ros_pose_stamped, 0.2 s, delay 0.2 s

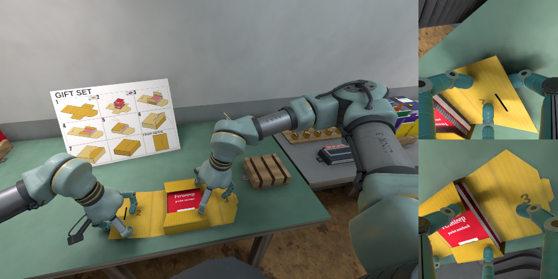R 430 -173 47, 10 19 -98, -95 -27 -15, 93, tips 0 -55 147, 47 28 146, -48 27 146. L 459 74 14, -6 -26 -96, 23 94 -27, 48, tips 0 32 133, 28 -16 133, -28 -16 132. Base. Camera 105 -35 553, 72 -31 -62, -40 -92 0
right_pose: {position: {x: 0.4298, y: -0.1732, z: 0.0472}, orientation: {x: -0.795, y: 0.596, z: 0.018, w: 0.109}}
right_gripper: {position: 0.0933}
right_thumb: {thumb_x: 0.0000, thumb_y: -0.0545, thumb_z: 0.1466}
right_index: {index_x: 0.0470, index_y: 0.0275, index_z: 0.1465}
right_middle: {middle_x: -0.0475, middle_y: 0.0275, middle_z: 0.1464}
left_pose: {position: {x: 0.4594, y: 0.0736, z: 0.0136}, orientation: {x: -0.117, y: -0.984, z: 0.136, w: 0.017}}
left_gripper: {position: 0.0482}
left_thumb: {thumb_x: 0.0000, thumb_y: 0.0320, thumb_z: 0.1327}
left_index: {index_x: 0.0279, index_y: -0.0158, index_z: 0.1328}
left_middle: {middle_x: -0.0278, middle_y: -0.0162, middle_z: 0.1322}
base: {forward: 0.0000, left: 0.0000, turn_left: 0.000}

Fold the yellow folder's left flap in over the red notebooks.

right_pose: {position: {x: 0.4299, y: -0.1732, z: 0.0449}, orientation: {x: -0.795, y: 0.597, z: 0.015, w: 0.107}}
right_gripper: {position: 0.0935}
right_thumb: {thumb_x: 0.0000, thumb_y: -0.0541, thumb_z: 0.1466}
right_index: {index_x: 0.0473, index_y: 0.0278, index_z: 0.1465}
right_middle: {middle_x: -0.0479, middle_y: 0.0283, middle_z: 0.1467}
left_pose: {position: {x: 0.4563, y: 0.0584, z: 0.0554}, orientation: {x: -0.117, y: -0.983, z: 0.137, w: 0.017}}
left_gripper: {position: 0.0477}
left_index: {index_x: 0.0273, index_y: -0.0162, index_z: 0.1323}
left_middle: {middle_x: -0.0277, middle_y: -0.0156, middle_z: 0.1322}
base: {forward: 0.0001, left: 0.0000, turn_left: 0.000}
